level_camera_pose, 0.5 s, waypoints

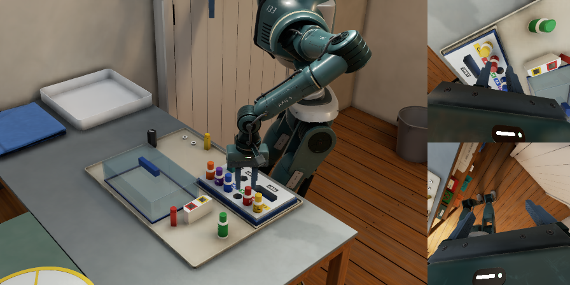R -7 635 2005, 0 100 0, -3 0 100, 110. L 93 875 1191, 0 100 0, -100 0 -8, 32. Base. Camera 985, 0 53 85, 100 0 0
R498659751500600500497500600110 L523719548500600500400500492032 B500500500

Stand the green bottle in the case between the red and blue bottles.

L508719524500600500400500493032
